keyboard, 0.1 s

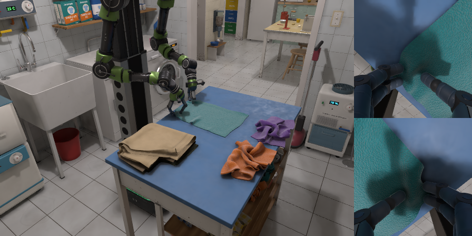R -23 761 1361, -1 100 0, -97 -1 -25, 27, tips 0 -20 142, 12 24 145, -12 24 144. L 76 762 1514, 0 100 0, 17 0 -98, 26, tips 0 21 143, 12 -23 144, -12 -22 144. Base. Camera 1638, -2 51 86, 100 3 0

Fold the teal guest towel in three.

R> d1 s1 x27 thumb 0 3 -1 index 0 -3 0 middle 0 -2 -1 L> s1 x26 thumb 0 -2 -1 index 0 3 0 middle 0 3 0
